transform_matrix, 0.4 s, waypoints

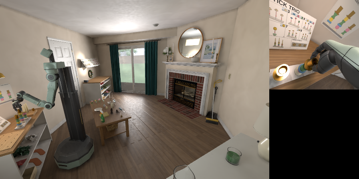R 233 -510 215, -1 0 -100, -8 -100 0, 7, tips 5 38 148, 30 74 150, 8 54 84, -14 50 74. Base. Camera 1353 1292 853, -94 -16 -29, -15 99 -4
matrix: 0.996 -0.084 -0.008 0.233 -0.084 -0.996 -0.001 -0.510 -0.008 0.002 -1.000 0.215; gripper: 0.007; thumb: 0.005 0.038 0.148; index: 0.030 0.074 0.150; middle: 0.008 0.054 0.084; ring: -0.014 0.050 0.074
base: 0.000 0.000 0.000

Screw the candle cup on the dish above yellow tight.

matrix: 0.996 -0.089 -0.010 0.232 -0.089 -0.996 0.000 -0.509 -0.010 0.001 -1.000 0.216; gripper: 0.000; thumb: 0.023 0.050 0.145; index: 0.023 0.062 0.146; middle: 0.008 0.054 0.083
